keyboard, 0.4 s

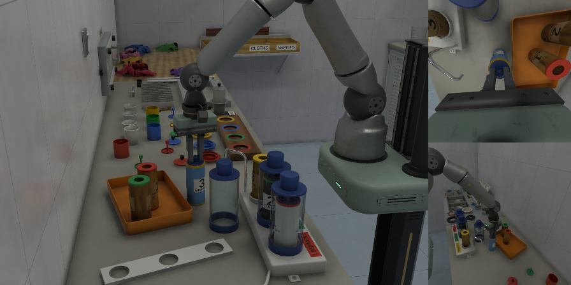R -52 516 1192, 0 100 0, -94 0 -35, 16. Base. Camera 660, 0 37 93, 100 0 0

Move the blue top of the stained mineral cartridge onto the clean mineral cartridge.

> r3 e1 z40
